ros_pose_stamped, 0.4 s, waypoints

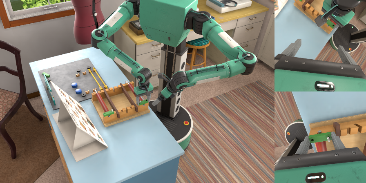R 509 104 95, 0 -1 -100, 85 -53 0, 63. L 562 246 236, -2 -53 -85, -100 4 1, 110. Base. Camera 1602 760 1267, -64 -41 -65, -54 84 0
right_pose: {position: {x: 0.5087, y: 0.1036, z: 0.0949}, orientation: {x: 0.875, y: 0.484, z: -0.004, w: 0.004}}
right_gripper: {position: 0.0627}
left_pose: {position: {x: 0.5618, y: 0.2456, z: 0.2363}, orientation: {x: 0.668, y: -0.692, z: 0.189, w: 0.200}}
left_gripper: {position: 0.1100}
base: {forward: 0.0000, left: 0.0000, turn_left: 0.000}

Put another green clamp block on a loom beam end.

right_pose: {position: {x: 0.5085, y: 0.1036, z: 0.0957}, orientation: {x: 0.875, y: 0.484, z: -0.005, w: 0.004}}
right_gripper: {position: 0.0777}
left_pose: {position: {x: 0.5618, y: 0.2456, z: 0.2365}, orientation: {x: 0.668, y: -0.692, z: 0.188, w: 0.199}}
